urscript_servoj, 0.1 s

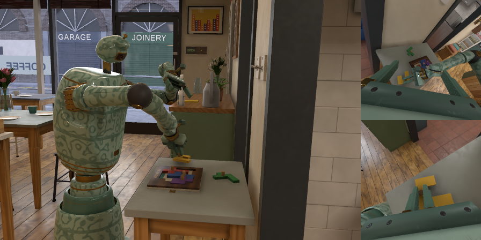R joints 111 20 -121 110 -116 29 18, 465 52 48, 14 59 -79, 97 -23 0, 12. L joints 79 56 -31 140 107 -84 -104, 447 125 338, 55 -67 -50, -59 -73 34, 110. Torso joints 228. Base. Camera 835 -1454 466, -23 96 -16, 97 24 2
servoj([1.9423, 0.3419, -2.1087, 1.9187, -2.0301, 0.5044, 0.3086]) # right
rq_move(226) # right
servoj([1.3725, 0.9806, -0.5459, 2.4429, 1.8650, -1.4705, -1.8190]) # left
rq_move(0) # left
set_torso([0.228])
set_base([0.000, 0.000, 0.0000])

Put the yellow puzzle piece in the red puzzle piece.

servoj([1.9382, 0.3857, -2.0470, 1.9867, -2.2327, 0.6458, 0.5349]) # right
rq_move(255) # right
set_base([0.000, 0.000, -0.0002])
